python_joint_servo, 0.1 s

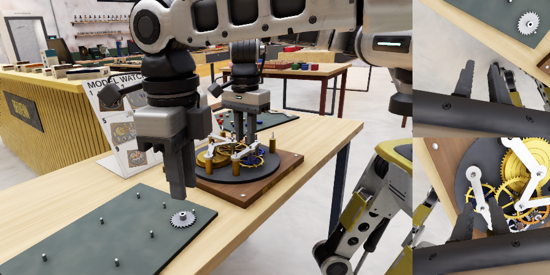R joints 101 19 -102 98 -81 81 -148, 418 -29 117, 1 -1 -100, 71 -71 2, 24. L joints 109 37 -112 70 -72 86 5, 548 266 167, 0 0 -100, -40 -92 0, 22. Torso joints 424. Base. Camera 506 600 363, 1 -93 -36, -100 1 -7
right.servo_j([1.768, 0.331, -1.779, 1.713, -1.419, 1.409, -2.577])
right.gripper.move(0.024)
left.servo_j([1.902, 0.649, -1.959, 1.214, -1.259, 1.497, 0.090])
left.gripper.move(0.022)
torso.move(0.424)
base.move(0.000, 0.000, 0.000)

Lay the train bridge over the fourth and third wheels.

right.servo_j([1.804, 0.409, -1.767, 1.799, -1.398, 1.432, -2.492])
